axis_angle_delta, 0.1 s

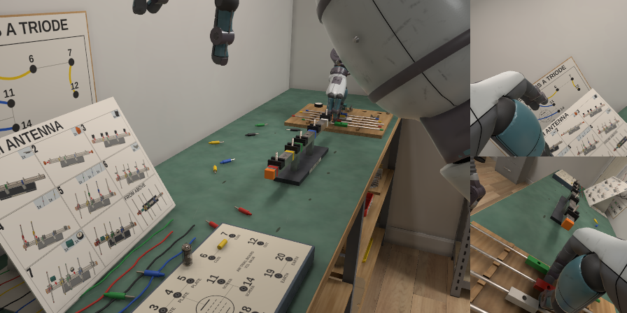R 658 -522 36, 0 6 -100, 1 100 6, 1, tips 21 42 153, 24 74 155, 9 55 93. L 625 548 452, 42 -7 -91, -89 16 -42, 119, tips 21 14 152, 30 -130 154, 6 -130 154. Base. Camera 286 1056 498, 42 -83 -37, -89 -46 0

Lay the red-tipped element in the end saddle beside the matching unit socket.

right gripper: 0.0; thumb: 0.1 1.2 -0.4; index: 0.2 -1.1 -0.4; middle: 0.0 -0.1 -0.4
left position: 0.0 0.0 0.0; thumb: 0.0 0.0 0.0
